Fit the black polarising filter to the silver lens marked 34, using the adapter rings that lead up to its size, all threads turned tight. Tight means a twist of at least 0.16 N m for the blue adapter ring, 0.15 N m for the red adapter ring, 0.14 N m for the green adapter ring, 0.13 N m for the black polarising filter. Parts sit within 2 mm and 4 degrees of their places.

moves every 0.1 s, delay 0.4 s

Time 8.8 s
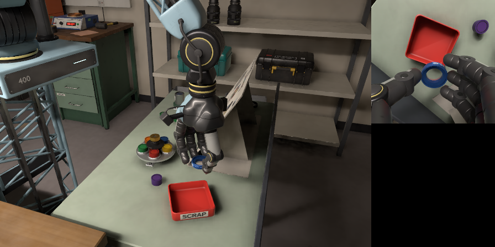C529 R511600396501600500450501587041t500469676i530524677m500533679r470524677e441443415

R484499562501477501500
R492500563501478501500
R498500564501478500500e509496527
R501500565501478500500e511498528
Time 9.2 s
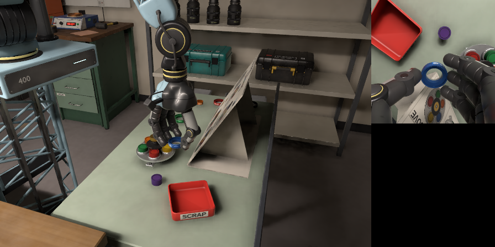C529 R495600423500600499421501561041t500469676i530524677m500533679r470524677e435432426

R502500564501478501500
R502500563501477501500
R503500563501477500500
R502500565500478500500
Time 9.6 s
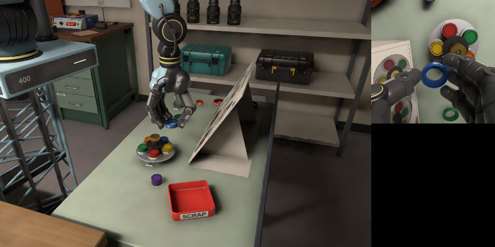C529 R493600447500600499407501536041t500469676i530524677m500533679r470524677e437430435

R502500565500478500500
R503500564501478500500
R503499563501478500500e514508526
R502500563501477500500e515509528
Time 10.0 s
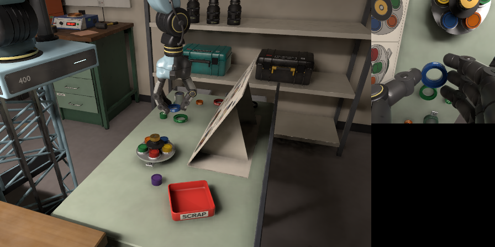C529 R494600475500600500400500501041t500469676i530524677m500533679r470524677e442431446

R503500565501477500500e516512526
R503500564501478500500e517514525
R502502562501478500500e518516525
R502505556501477499500e519518523
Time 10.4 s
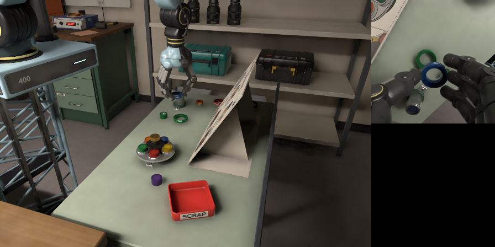C529 R495600503500600499405499468041t500469676i530524677m500533679r470524677e449434458

R502510547501478499500
R501513529501483500500
R500514515501488500500
R500509505501494499500
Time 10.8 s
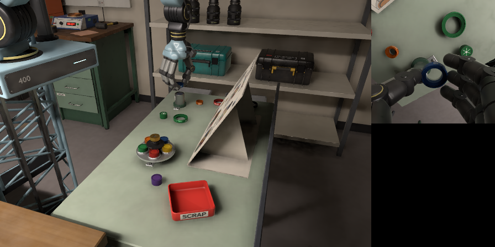C529 R496600531499600500422499438041t500469676i530524677m500533679r470524677e456440470

hold
R499499499500500500500
hold
hold
